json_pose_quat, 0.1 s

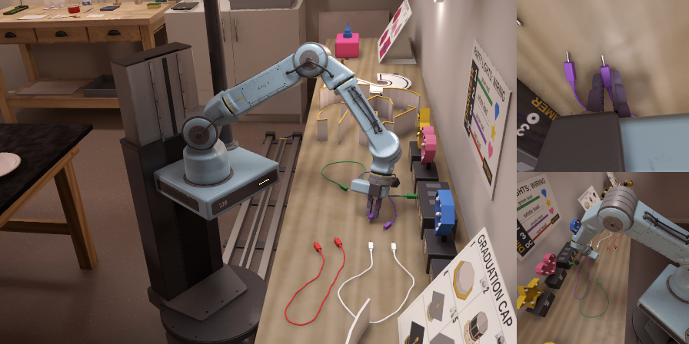R 584 193 25, 8 -33 -94, -96 -26 1, 11. Base. Camera 1307 -903 888, -65 59 -48, 70 72 -7
{"arm": {"position": [0.584, 0.193, 0.025], "rotation": [0.108, 0.783, -0.597, 0.134], "gripper": 0.011}, "base": [0.000, 0.000, 0.000]}

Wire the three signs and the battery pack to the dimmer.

{"arm": {"position": [0.583, 0.195, 0.059], "rotation": [0.108, 0.786, -0.594, 0.134], "gripper": 0.000}}
